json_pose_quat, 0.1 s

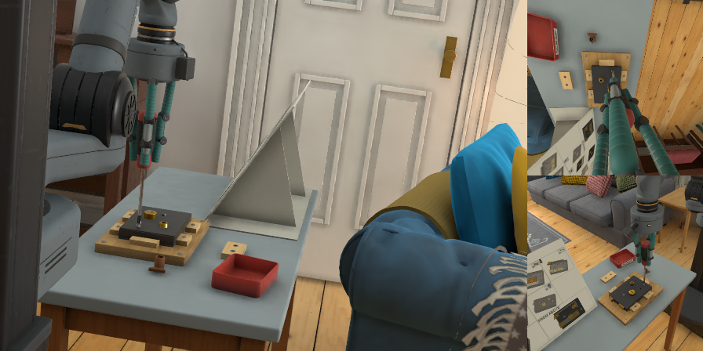R 563 -66 174, -1 0 -100, -71 70 0, 28. Camera -883 -416 529, 97 9 -24, 13 -98 12
{"arm": {"position": [0.563, -0.066, 0.174], "rotation": [0.003, 0.385, -0.923, 0.000], "gripper": 0.028}}

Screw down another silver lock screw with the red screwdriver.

{"arm": {"position": [0.564, -0.066, 0.174], "rotation": [0.002, 0.604, -0.797, -0.005], "gripper": 0.000}}
